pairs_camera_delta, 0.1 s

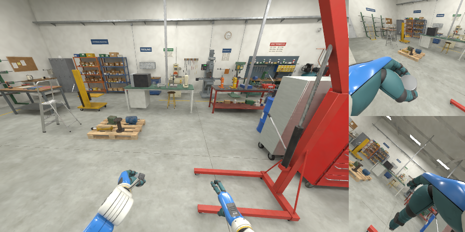R 193 376 534, -7 41 91, -9 -91 40, 96, tips 15 -12 123, 21 106 124, 4 106 125. L -169 297 557, 40 39 83, 82 25 -51, 43, tips 15 -17 124, 21 -73 125, 4 -76 125. Base. Head 0 26. Camera 1753, 0 -90 -44

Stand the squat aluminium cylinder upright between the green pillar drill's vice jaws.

R: position x=+1 y=+0 z=-2 rotation rx=+0.1 ry=+0.0 rz=+0.0 thumb thumb_x=+0 thumb_y=+0 thumb_z=+0 index index_x=+0 index_y=+0 index_z=+0 | L: position x=+1 y=-1 z=-2 rotation rx=+0.1 ry=-0.1 rz=+0.1 grip=-15 thumb thumb_x=+1 thumb_y=-19 thumb_z=-3 index index_x=-1 index_y=+10 index_z=-2 middle middle_x=+0 middle_y=+8 middle_z=-2 | base forward=+16 left=+3 turn_left=+0.0 | head pan=+0.1 tilt=+0.0
